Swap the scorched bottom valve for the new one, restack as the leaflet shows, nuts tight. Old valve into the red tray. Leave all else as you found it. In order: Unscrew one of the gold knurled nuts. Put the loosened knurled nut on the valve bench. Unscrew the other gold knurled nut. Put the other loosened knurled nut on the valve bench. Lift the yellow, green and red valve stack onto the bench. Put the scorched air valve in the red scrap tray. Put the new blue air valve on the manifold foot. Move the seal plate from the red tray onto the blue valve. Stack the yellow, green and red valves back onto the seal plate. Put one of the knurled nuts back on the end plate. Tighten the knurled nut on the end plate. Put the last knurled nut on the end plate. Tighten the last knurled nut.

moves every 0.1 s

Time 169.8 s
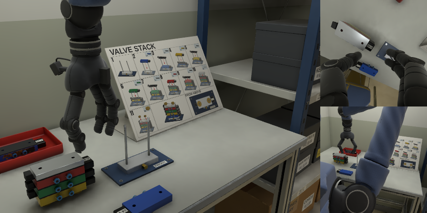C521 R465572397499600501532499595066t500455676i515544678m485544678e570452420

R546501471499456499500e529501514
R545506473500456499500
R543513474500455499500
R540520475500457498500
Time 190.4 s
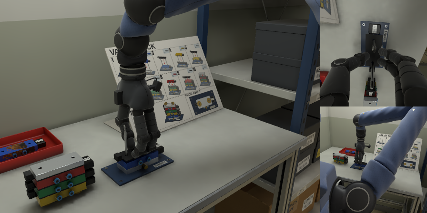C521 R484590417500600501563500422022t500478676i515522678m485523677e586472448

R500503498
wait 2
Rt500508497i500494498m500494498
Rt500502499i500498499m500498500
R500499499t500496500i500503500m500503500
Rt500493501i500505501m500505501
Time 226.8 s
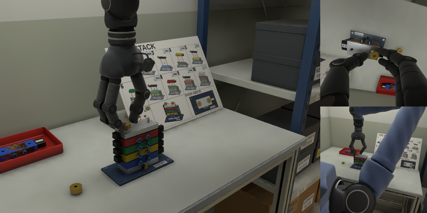C521 R479569414500600500440500420029t500474677i515525678m485525678e587459435

R499499499500451500500
R499499499501450500500e501492490
R499499499501451500500
R499498499500451500500e500491489
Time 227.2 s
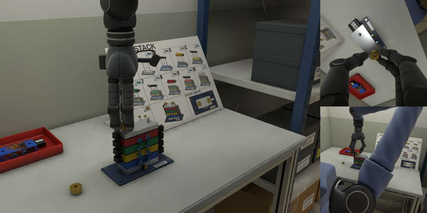C521 R478570414500600500509500400029t500474677i515525678m485525678e587455430

R499498499500451500500
R499499498501451500500e500490488
R499499498501450500500
R499498497500451500500e500491487
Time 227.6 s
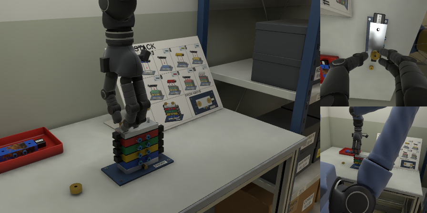C521 R478569414500600500574500432029t500474677i515525678m485525678e587450424

R499499497500451500500
R500498498501451501500e501491486
R500498498501451501500
R501499497500450500500e500491485
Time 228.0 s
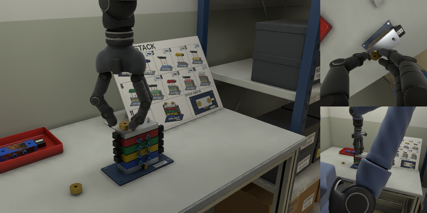C521 R478569413500600500600500499029t500474677i515525678m485525678e587446417

R500499497500450500500
R500499497500451500500
R501498498500451500500e499490484
R501498498501451500500
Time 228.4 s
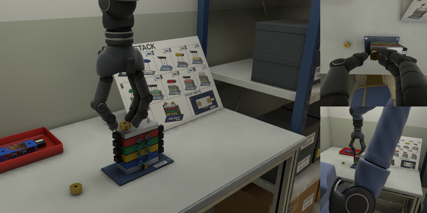C521 R478569413500600500575500567029t500474677i515525678m485525678e587442410

R501499497501451500500
R502499498500451500500e499493484
R502499499500451500500
R502498499500452500500e500496491
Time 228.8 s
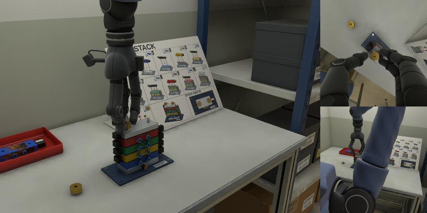C521 R479570413500600500511500599029t500474677i515525678m485525678e586438402

R501498499500453500500e500499499
R501499499500455500500e500501503
R501501499500463500500e500504509
R501501499500474500500e501507515
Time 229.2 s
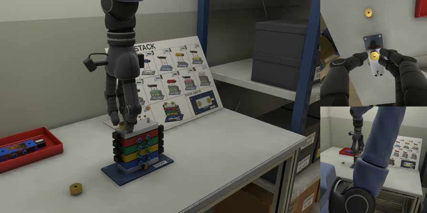C521 R479570413500600500453500588029t500474677i515525678m485525678e586437402

R500501499500486500500
hold
hold
hold
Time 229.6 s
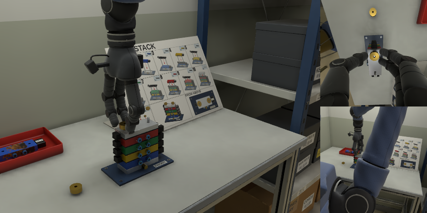C521 R479570413500600500446500584029t500474677i515525678m485525678e587439404

Rt500503500i500498500m500498500e500504509
R500499498t500506500i500496500m500495500e501507514
Ri500496500e500507514
Rt500506500i500496500m500495500e500507513
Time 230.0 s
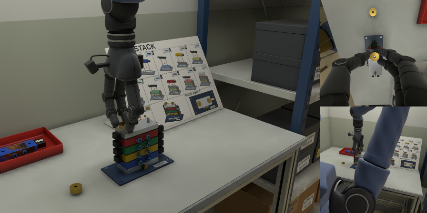C521 R479570413500600500446500584021t500478677i515521678m485522678e587440408

R500498498501502500500t500501500i500496500m500499500e500507513
R500498498501504500500i500496500e500509515
R500499498500512500500i500495500m500500499e500515525
R499499498500522500500t500506498i500498499m500496498e499524538
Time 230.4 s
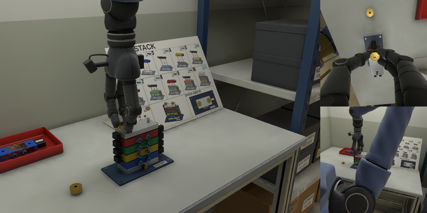C521 R479570412500600500458500591019t500479677i515518678m485522678e588444415

R499499499500534500500t500512496i500494497m500490497e497531545
R500499499499543500500t500518493i500490496m500486496
R499499499500548500500t500518493i500489496m500486496
R499499498500549499500t500518492
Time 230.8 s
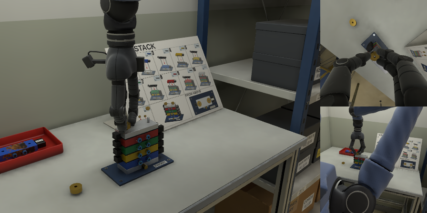C521 R478570412499600500520500598014t500482676i515516677m485519678e587454429

R499499498500549499500e495510512
R499499499500549500500t500517493i500489496
R500499499500549500500e497510512
R500499499500550500500
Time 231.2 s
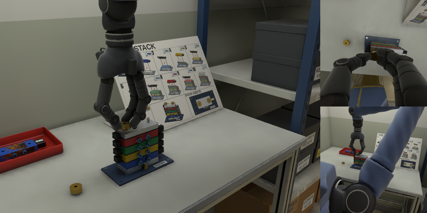C521 R478570413500600500581500559014t500482676i515517677m485519678e586458434

R500499499500550500500e497511511
R500499499500549500500
R500499499500548500500e498510510
R500499498500546500500e499504504
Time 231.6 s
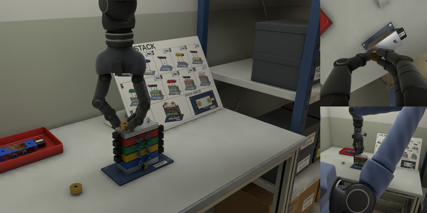C521 R478570414500600500600500490014t500482676i515517677m485520678e585463438

R500499498500547500500e500503503
R500499498500548500500
R500499498499549500500e499509510
R500499498499549500500
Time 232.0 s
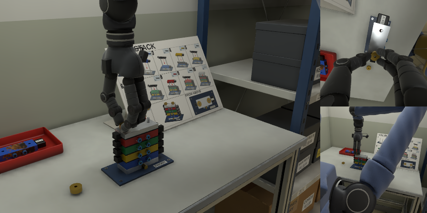C521 R478570414500600500569500427014t500482676i515517677m485519678e584465440

R500499498500549500500
R500499498500550500500e499510509
R500499497500550500500
R500499497500549500500e498509508
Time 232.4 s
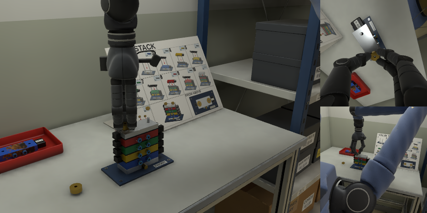C521 R479570414500600500501500400014t500482676i515517677m485519678e584469444

R499499497500549500500
R499499497500549500500e499509508
R499499497500549501500
R499499497500548500500e499509507
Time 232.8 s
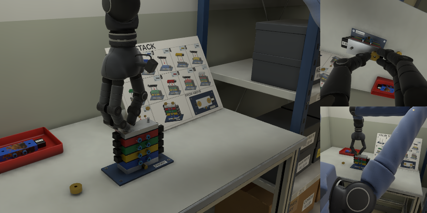C521 R480570414500600500434500425014t500482676i515517677m485519678e583472447

R499499498500546500500e499505504
R499499497500546500500e502494496
R499499498500546501500e503494496
R498499498500546501500
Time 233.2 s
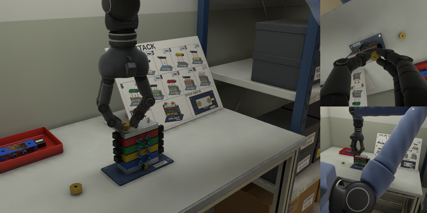C521 R480570413500600500401500484014t500482677i515516677m485519678e584471446

R498499498500547500500e498508506
R498499498499547500500
R498499498500544500500e500503503
R499499498500538501500e504491494
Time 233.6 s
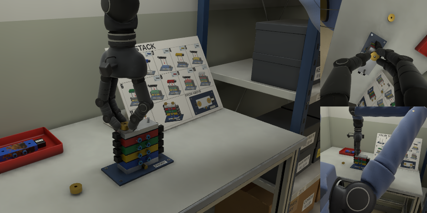C521 R479570413500600500412500548014t500481677i515516677m485519678e583473448

R499499498501528500500e505484488
R499499499500514500500
R499499499500504500500
hold
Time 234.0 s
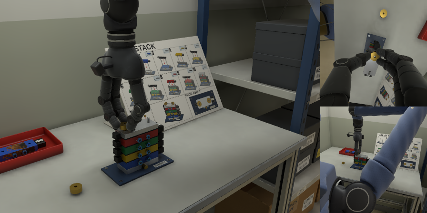C521 R479570412500600500424500564014t500482677i515516677m485519678e583469445

hold
Rt500511496i500494498m500491497e504496497
R500499499500498501500t500503499i500498499m500498499e505492494
R500498499500496501500t500499500i500501500m500501500e505493494
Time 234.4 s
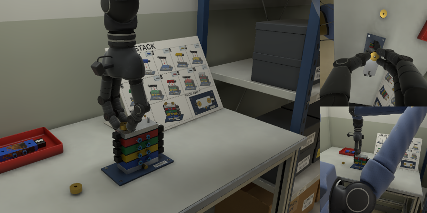C521 R479570413500600500423500563015t500480677i515517677m485520678e584468443

R500498499500492500500t500498500i500503500m500503500
R500497500500482500500t500497500i500503500m500503500
R500497500501471500500t500495500i500505500m500505500e503495496
R501497499501461500500t500494499i500505500m500505500
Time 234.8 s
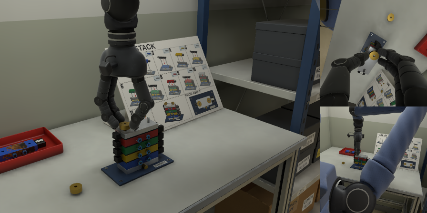C521 R479570413500600500407500536024t500476677i515521678m485524678e585466441

R501498499501454500500i500504500m500502500e503492493
R500499500500451500500t500498500
R500499500500451500500e503492493
R499499500500450500500t500501500
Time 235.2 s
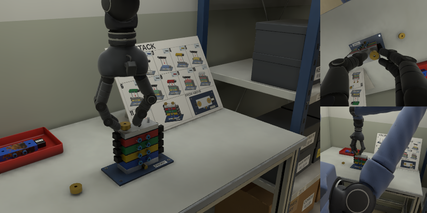C521 R479570414500600500407500464030t500473677i515524678m485525678e586462438

R499498499501450500500i500501500e502492491
R499498499501451500500e502491490
R500499499501451500500
R499499500500451500500e501492491
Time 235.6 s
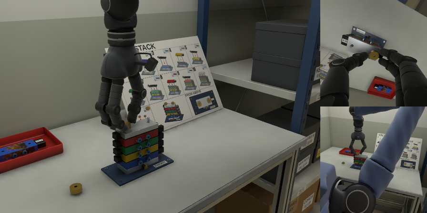C521 R479570414500600500455500411029t500473676i515525678m485525678e587458434

R499499500500450500500
R499498499501450500500e501491489
R499498498501451500500e500490488
R499498498500451500500
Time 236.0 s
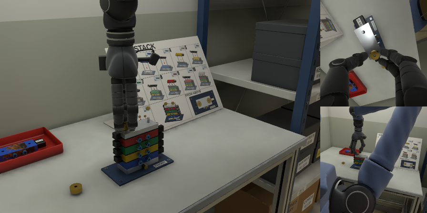C521 R478570414500600500527500404029t500473676i515525678m485525678e587453428

R499499498500450500500e500491489
R499499499501451500500
R499498497501451500500e500490486
R499499497500450500500
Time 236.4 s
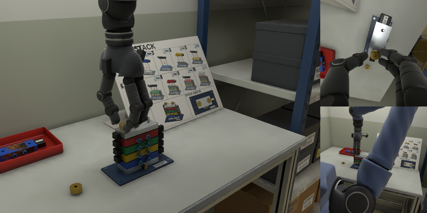C521 R478570413500600500584500447029t500473676i515525678m485525678e586449422

R500499498500451500500e501491486
R500499498500451501500
R500498497500450501500e500490485
R500498497501451500500
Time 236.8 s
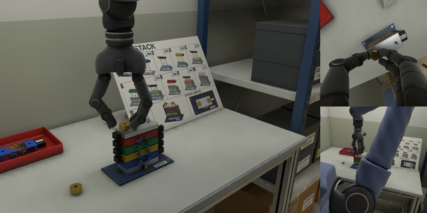C521 R478570413500600500598500518029t500473676i515525678m485525678e587445415

R501499497501451500500
R501499497500451500500e500493486
R501498498500450500500
R501499498500450500500
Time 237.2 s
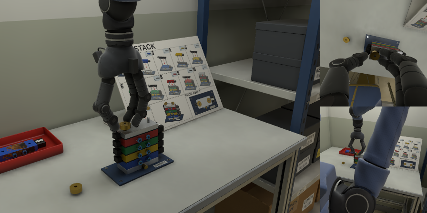C521 R478570413500600500561500579029t500473676i515525678m485525678e586440408

R501499498500450500500e499491483
R502499498501451500500
R502498498501453500500e500495491
R501498499500454500500e501500501
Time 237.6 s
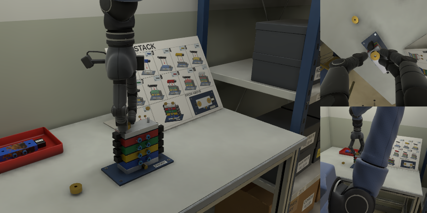C521 R479570412500600500494500600029t500473676i515525678m485525678e586437401

R501499500500454500500e501502504
R501500499500462500500e501504509
R501501498500474500500e500507514
R500501499500487500500
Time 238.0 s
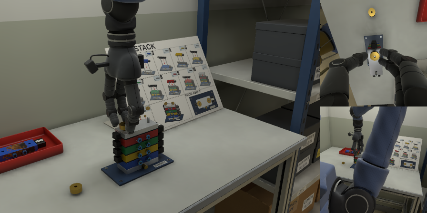C521 R479570412500600500447500585029t500473676i515525678m485525678e587438404

R500500499500495500500
hold
hold
Rt500502500i500498500m500498500e499504509
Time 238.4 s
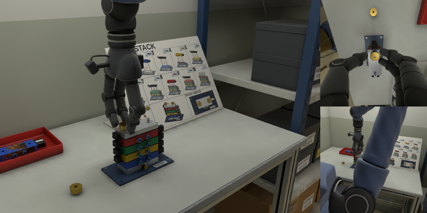C521 R479571412500600500445500584029t500473676i515525678m485525678e587438404

Rt500505500i500496500m500495500e500507514
R500499500500501500500e500508515
Rt500505500i500496500m500495500e500507513
R500498498501502500500t500501500i500496500m500495500e500507513
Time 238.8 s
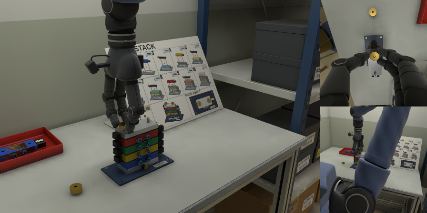C521 R479570413500600500446500584020t500478677i515521678m485520678e587441409

R500499498501504500500t500499500i500496500m500495500e499509515
R500499498500512500500i500500501m500500499e499515526
R499499498500522500500t500507498i500497499m500494498e499524539
R499500498500534500500t500514495i500492497m500489496e497531545
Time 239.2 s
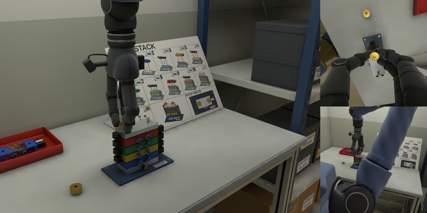C521 R479570413499600500468499595018t500479676i515519678m485520678e588447420

R500500498499543500500t500519493i500488495m500484494
R499499498499547500500t500516493
R499498498500549499500t500516494
R499499499500550499500
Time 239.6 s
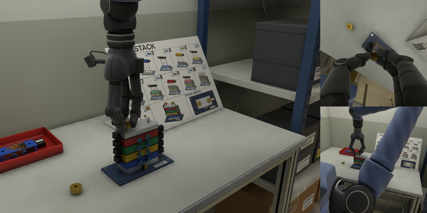C521 R478571413500600500537500593015t500481676i515517677m485518678e587455431

R499499499500550500500i500490496e496510511
R499498499500550500500
R499498499500550500500
R499499500500550500500e497511511
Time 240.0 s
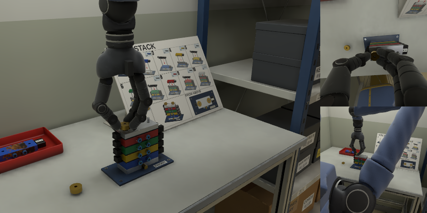C521 R478571413500600500590500543014t500481676i515517677m485519678e585460436

R499499500500549500500
R500498499500547500500
R500499499500546500500e499506506
R500499499500547500500e500501502
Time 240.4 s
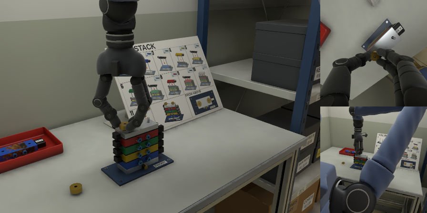C521 R478571414500600500597500474014t500481676i515517677m485519678e585463439

R500498499500548500500
R500499499500549500500e499509509
R500499499500550500500
R500498499500549500500e499510509
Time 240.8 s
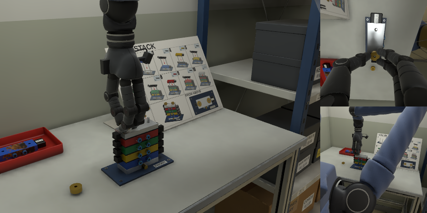C521 R478571414500600500554500416014t500481676i515518677m485519678e584466441

R500499499499549500500
R500499499500549500500e499510510
R500499499500550500500
R500499498500549500500e499509508
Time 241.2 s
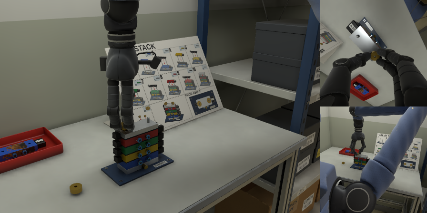C521 R479571414500600500484500401014t500481676i515518677m485518678e584470445

R500499498499550500500
R500499498500549500500e499508508
R500499498500548500500
R500498497500546500500e500506505
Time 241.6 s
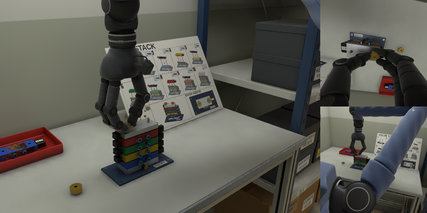C521 R479571414500600500423500437014t500481676i515517677m485518678e583473448

R500499498500546501500e504495496
R499499498500546500500e503494495
R499498498500546500500
R499499498499547501500e499508507
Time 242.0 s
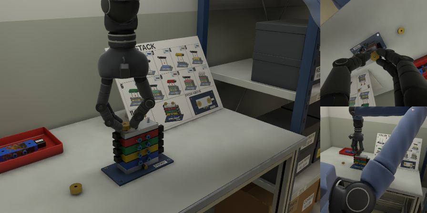C521 R479571413500600500400500500014t500481676i515517677m485518678e583472447

R499499498500547501500
R499498498500545500500e499504504
R499499498500538500500e503494494
R499499498500528500500e506486488
